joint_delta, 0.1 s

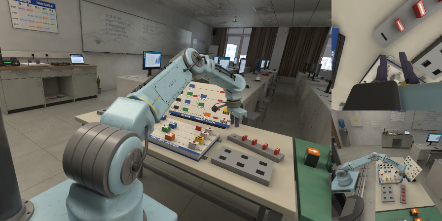R joints -10 63 -38 56 12 70 2, 762 -80 104, 14 -13 -98, -67 -74 0, 26. Torso joints 506. Base. Camera -128 -248 415, 80 52 -31, 56 -83 7

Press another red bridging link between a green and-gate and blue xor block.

R571512562459483488338500 B500500500
